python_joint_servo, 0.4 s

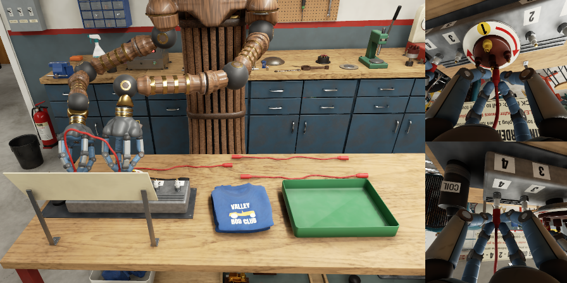R joints 88 70 -95 110 53 -41 -26, 774 -500 150, 78 13 -61, 29 79 54, 20, tips 0 -25 179, 26 0 179, 7 15 180, -11 -8 178. L joints -14 80 -77 60 49 -82 13, 817 -311 185, 46 -9 -88, -43 85 -31, 19, tips 0 26 179, 29 2 181, 6 -13 176, -13 6 176. Torso joints 358. Base. Camera 1666 49 787, -86 -4 -51, -3 100 -3
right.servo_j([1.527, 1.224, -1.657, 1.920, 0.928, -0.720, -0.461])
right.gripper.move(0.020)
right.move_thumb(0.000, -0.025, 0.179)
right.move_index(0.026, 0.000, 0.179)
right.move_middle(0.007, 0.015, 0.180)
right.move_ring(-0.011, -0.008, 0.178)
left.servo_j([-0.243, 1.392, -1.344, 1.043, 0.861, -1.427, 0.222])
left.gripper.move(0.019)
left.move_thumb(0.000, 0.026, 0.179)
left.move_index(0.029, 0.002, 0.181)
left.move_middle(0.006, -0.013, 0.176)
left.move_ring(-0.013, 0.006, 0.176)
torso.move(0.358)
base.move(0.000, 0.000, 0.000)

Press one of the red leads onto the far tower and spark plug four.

right.servo_j([1.530, 1.213, -1.680, 1.905, 0.917, -0.698, -0.466])
right.gripper.move(0.006)
right.move_thumb(0.000, -0.026, 0.179)
right.move_index(0.025, 0.000, 0.179)
right.move_middle(-0.001, -0.003, 0.171)
right.move_ring(0.001, 0.002, 0.172)
left.servo_j([-0.244, 1.384, -1.374, 1.034, 0.869, -1.400, 0.233])
left.gripper.move(0.005)
left.move_thumb(0.000, 0.026, 0.178)
left.move_middle(-0.002, 0.001, 0.168)
left.move_ring(0.002, -0.002, 0.167)
